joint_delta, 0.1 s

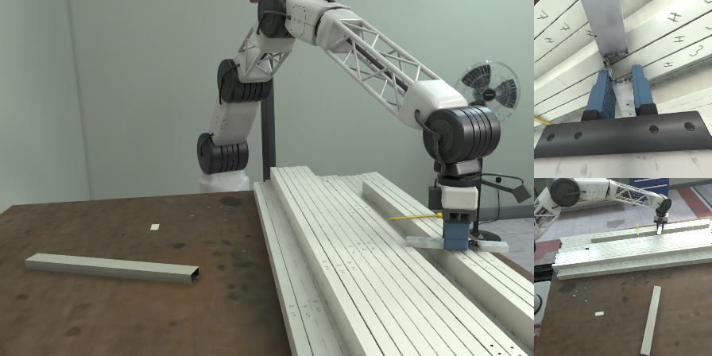R joints -20 40 11 68 0 62 -47, 1036 371 95, 0 0 -100, 92 -38 0, 23. Camera 1823 -54 411, -97 12 -23, 13 99 -3

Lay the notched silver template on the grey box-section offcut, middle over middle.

R500500500500500501500477
